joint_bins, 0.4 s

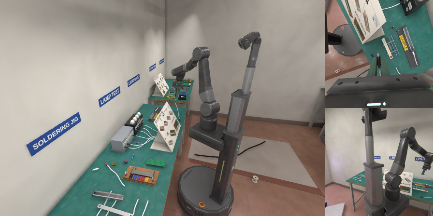R joints 12 27 89 14 65 -117, 493 -102 1081, 4 22 -97, 98 16 7, 10. Torso joints 528. Base. Camera -454 1100 1666, 62 -65 -43, -73 -69 -1

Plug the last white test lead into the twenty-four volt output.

134 98 110 134 155 190 1 128 128 128 128
